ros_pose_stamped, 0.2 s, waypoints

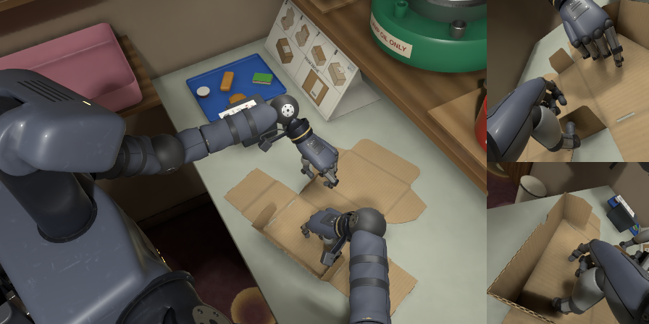R 477 -71 15, 1 0 -100, -6 100 0, 49, tips 14 4 123, 15 91 124, 6 43 75, -10 40 66, -21 39 60. L 597 49 42, 2 -9 -100, -12 99 -10, 20, tips 17 -22 106, 17 -70 108, 6 -44 74, -9 -40 66, -22 -39 60. Base. Camera 42 -448 1064, 35 52 -78, 76 -65 -10
right_pose: {position: {x: 0.4766, y: -0.0708, z: 0.0148}, orientation: {x: -0.029, y: 1.000, z: 0.000, w: 0.005}}
right_gripper: {position: 0.0486}
right_thumb: {thumb_x: 0.0139, thumb_y: 0.0035, thumb_z: 0.1235}
right_index: {index_x: 0.0147, index_y: 0.0910, index_z: 0.1241}
right_middle: {middle_x: 0.0063, middle_y: 0.0434, middle_z: 0.0745}
right_ring: {ring_x: -0.0096, ring_y: 0.0404, ring_z: 0.0660}
right_little: {little_x: -0.0215, little_y: 0.0390, little_z: 0.0598}
left_pose: {position: {x: 0.5973, y: 0.0489, z: 0.0419}, orientation: {x: -0.063, y: 0.997, z: -0.048, w: 0.006}}
left_gripper: {position: 0.0197}
left_thumb: {thumb_x: 0.0165, thumb_y: -0.0221, thumb_z: 0.1062}
left_index: {index_x: 0.0169, index_y: -0.0696, index_z: 0.1075}
left_middle: {middle_x: 0.0062, middle_y: -0.0440, middle_z: 0.0743}
left_ring: {ring_x: -0.0095, ring_y: -0.0400, ring_z: 0.0660}
left_little: {little_x: -0.0216, little_y: -0.0389, little_z: 0.0596}
base: {forward: 0.0000, left: 0.0000, turn_left: 0.000}

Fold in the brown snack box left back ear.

right_pose: {position: {x: 0.4762, y: -0.0719, z: 0.0015}, orientation: {x: -0.030, y: 1.000, z: -0.001, w: 0.001}}
right_gripper: {position: 0.0342}
right_thumb: {thumb_x: 0.0130, thumb_y: 0.0130, thumb_z: 0.1240}
right_index: {index_x: 0.0148, index_y: 0.0856, index_z: 0.1249}
right_middle: {middle_x: 0.0063, middle_y: 0.0434, middle_z: 0.0746}
right_ring: {ring_x: -0.0096, ring_y: 0.0404, ring_z: 0.0661}
right_little: {little_x: -0.0208, little_y: 0.0393, little_z: 0.0592}
left_pose: {position: {x: 0.5977, y: 0.0800, z: 0.0378}, orientation: {x: -0.054, y: 0.998, z: -0.017, w: 0.000}}
left_gripper: {position: 0.0157}
left_thumb: {thumb_x: 0.0170, thumb_y: -0.0245, thumb_z: 0.1062}
left_index: {index_x: 0.0174, index_y: -0.0646, index_z: 0.1075}
left_middle: {middle_x: 0.0062, middle_y: -0.0440, middle_z: 0.0744}
left_ring: {ring_x: -0.0095, ring_y: -0.0399, ring_z: 0.0660}
left_little: {little_x: -0.0214, little_y: -0.0389, little_z: 0.0591}
